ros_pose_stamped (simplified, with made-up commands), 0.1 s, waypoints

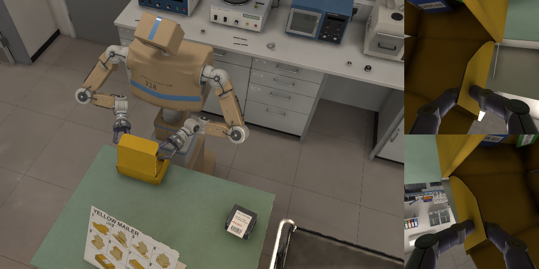R 423 -95 1014, 89 42 -18, -39 90 17, 0, tips 0 -3 143, 0 9 147. L 426 102 1014, 88 -44 -17, 41 89 -18, 0, tips 0 4 143, 0 -9 147. Base. Camera 1314 605 2506, -58 -18 -79, -31 95 1
right_pose: {position: {x: 0.4231, y: -0.0949, z: 1.0138}, orientation: {x: -0.102, y: 0.760, z: 0.197, w: 0.611}}
right_gripper: {position: 0.0000}
right_thumb: {thumb_x: 0.0000, thumb_y: -0.0031, thumb_z: 0.1431}
right_index: {index_x: 0.0000, index_y: 0.0094, index_z: 0.1471}
left_pose: {position: {x: 0.4258, y: 0.1025, z: 1.0144}, orientation: {x: 0.107, y: 0.759, z: -0.204, w: 0.609}}
left_gripper: {position: 0.0000}
left_thumb: {thumb_x: 0.0000, thumb_y: 0.0039, thumb_z: 0.1429}
left_index: {index_x: 0.0000, index_y: -0.0085, index_z: 0.1473}
base: {forward: 0.0000, left: 0.0000, turn_left: 0.000}

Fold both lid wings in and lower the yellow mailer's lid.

right_pose: {position: {x: 0.3993, y: -0.0944, z: 0.9785}, orientation: {x: -0.103, y: 0.742, z: 0.203, w: 0.630}}
right_thumb: {thumb_x: 0.0000, thumb_y: 0.0143, thumb_z: 0.1337}
right_index: {index_x: 0.0000, index_y: -0.0295, index_z: 0.1191}
left_pose: {position: {x: 0.4021, y: 0.1021, z: 0.9782}, orientation: {x: 0.110, y: 0.743, z: -0.206, w: 0.627}}
left_thumb: {thumb_x: 0.0000, thumb_y: -0.0139, thumb_z: 0.1330}
left_index: {index_x: 0.0000, index_y: 0.0283, index_z: 0.1206}
